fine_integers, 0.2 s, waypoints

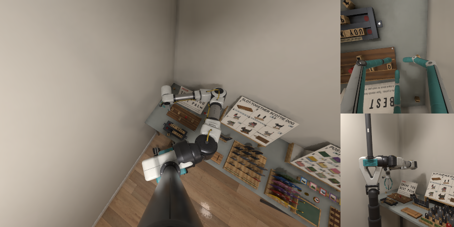R 485 -139 100, 0 0 -100, 100 5 0, 40, tips 0 -26 200, 23 13 199, -23 13 200. Base. Camera 30 -25 1144, 34 -11 -93, -31 -95 0
48472,-13882,9951,-21638,-22765,19,3955,0,-2591,19954,2268,1290,19949,-2294,1329,19967,0,0,0

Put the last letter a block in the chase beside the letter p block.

49885,-13478,10918,-23812,-19785,-1144,3846,0,-2612,19959,2268,1278,19947,-2323,1326,19939,6,62,1
